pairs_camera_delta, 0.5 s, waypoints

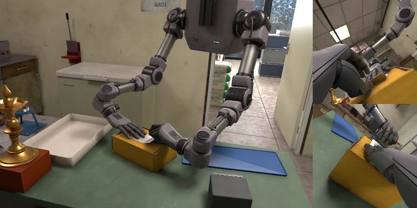R -130 166 1179, 21 97 15, 77 -7 -64, 33, tips 55 104 74, 31 146 93, 5 158 96, -20 148 94, -44 122 85. L -8 133 1058, -70 26 66, 35 94 1, 17, tips 15 -28 124, 22 -61 125, 5 -60 124, -11 -40 62, -27 -38 56. Base. Camera 607, 3 -94 -35

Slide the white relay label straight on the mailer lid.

R: position x=-2 y=+8 z=+9 rotation rx=+2.9 ry=+0.2 rz=+1.9 grip=-17 index index_x=-1 index_y=-12 index_z=+12 middle middle_x=+0 middle_y=-16 middle_z=+17 ring ring_x=+1 ring_y=-13 ring_z=+14 little little_x=+0 little_y=-2 little_z=+2 | L: position x=+21 y=+4 z=-16 rotation rx=-0.3 ry=+0.1 rz=-0.3 grip=+1 thumb thumb_x=+0 thumb_y=+1 thumb_z=-1 index index_x=+0 index_y=-1 index_z=+0 middle middle_x=+0 middle_y=-1 middle_z=+0 ring ring_x=+0 ring_y=+0 ring_z=+4 little little_x=+0 little_y=+0 little_z=+2 | base forward=+0 left=+1 turn_left=+0.0
